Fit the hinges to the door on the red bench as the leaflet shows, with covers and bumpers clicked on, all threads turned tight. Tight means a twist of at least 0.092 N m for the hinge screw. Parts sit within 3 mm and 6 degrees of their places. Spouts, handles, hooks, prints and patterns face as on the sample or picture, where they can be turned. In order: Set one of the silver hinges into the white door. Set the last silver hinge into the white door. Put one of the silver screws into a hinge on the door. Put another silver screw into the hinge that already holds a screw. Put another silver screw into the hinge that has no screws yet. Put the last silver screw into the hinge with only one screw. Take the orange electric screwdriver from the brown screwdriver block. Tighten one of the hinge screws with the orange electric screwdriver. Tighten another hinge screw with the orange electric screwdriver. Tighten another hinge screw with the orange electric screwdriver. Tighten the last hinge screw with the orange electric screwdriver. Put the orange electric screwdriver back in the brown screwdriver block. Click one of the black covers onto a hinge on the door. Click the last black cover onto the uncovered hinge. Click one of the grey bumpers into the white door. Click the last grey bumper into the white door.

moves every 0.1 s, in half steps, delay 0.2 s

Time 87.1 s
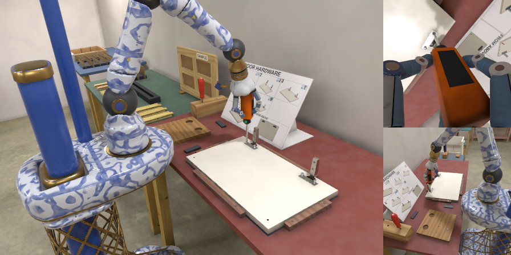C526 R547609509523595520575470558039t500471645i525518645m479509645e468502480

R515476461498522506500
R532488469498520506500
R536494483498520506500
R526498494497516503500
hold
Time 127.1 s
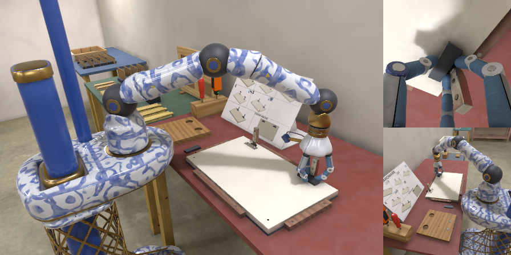C526 R586644444496600498587504550029t500475647i519511646m482511646e514550458

hold
hold
Rt500504499i499498500m501499500
R500498500t500501500i499499500m500499500
R500492500t500499500i500501500m499500500
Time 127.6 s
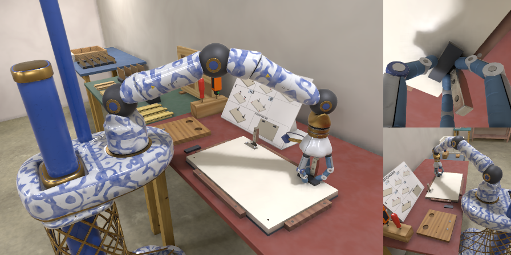C526 R586644444497600498587504550029t500475647i518512645m482511645e514550458

R500488500t500498500i501501500m499500500
R500484500t500498500i502501500m498501500
R500482500t500498500i503501500m497501500
R500488500t500496499i505502500m495502500
Ri506502501m494502501
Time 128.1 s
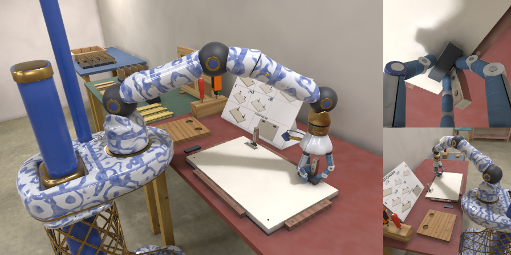C526 R586641444497600498587504550033t500473647i519513646m480512645e514548458

Rt500498500m495502501
Ri503501501
R502498501i502501500
R510498506501500498500
R519500511501500496500m499501500
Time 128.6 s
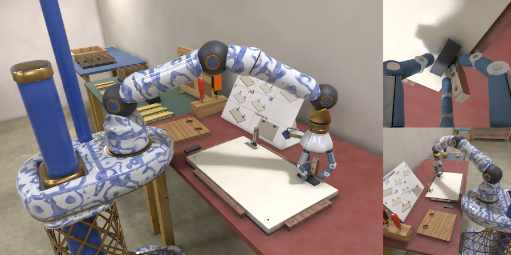C526 R586640444497600498587504550044t500469647i525515646m474515646e514548458

R522506514502500494500
R520508514
R513514509
R505520504500500497500
R500522500
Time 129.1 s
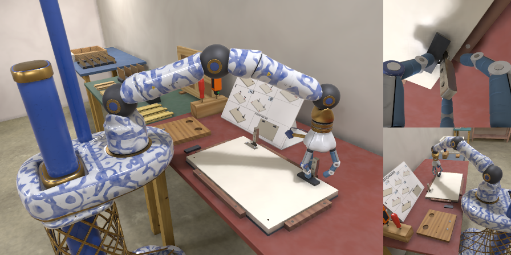C526 R591641447500600499587501550046t500469647i527516646m473516646e516553459

R500528500
R502534501
R503538503t500498502
R504538501
Rt500496503
